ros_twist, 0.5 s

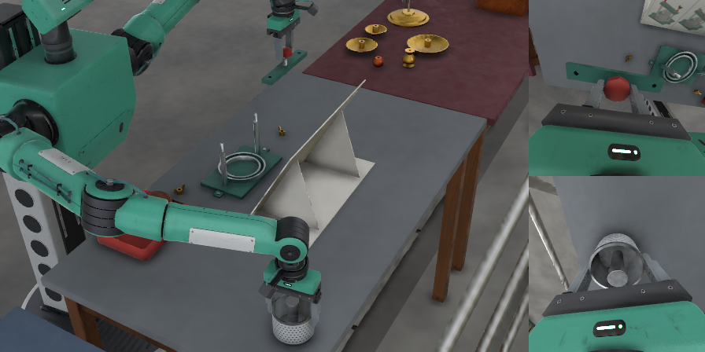R 794 -279 57, 0 0 -100, -100 0 0, 89. L 454 484 256, 0 -1 -100, -13 -99 1, 47. Camera 1230 -1259 1212, -36 72 -59, 91 41 -5

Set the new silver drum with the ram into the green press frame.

right_twist: {linear: {x: 0.001, y: -0.002, z: 0.054}, angular: {x: 0.00, y: 0.00, z: 0.00}}
right_gripper: {position: 0.079}
left_twist: {linear: {x: 0.000, y: 0.000, z: 0.000}, angular: {x: 0.00, y: 0.00, z: 0.00}}
left_gripper: {position: 0.037}
